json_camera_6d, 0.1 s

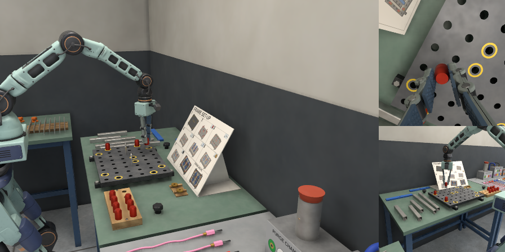R -207 58 1634, 0 96 29, -42 26 -87, 23. Base. Camera 1454, -1 -96 -29
{"arm": {"position": [-0.207, 0.058, 1.634], "rotation": [0.909, 0.116, -0.401, -0.418, 0.262, -0.870], "gripper": 0.023}, "base": [0.000, 0.000, 0.000]}

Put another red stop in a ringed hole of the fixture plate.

{"arm": {"position": [-0.208, 0.049, 1.682], "rotation": [0.909, 0.115, -0.401, -0.417, 0.268, -0.869], "gripper": 0.000}, "base": [0.000, 0.000, 0.000]}
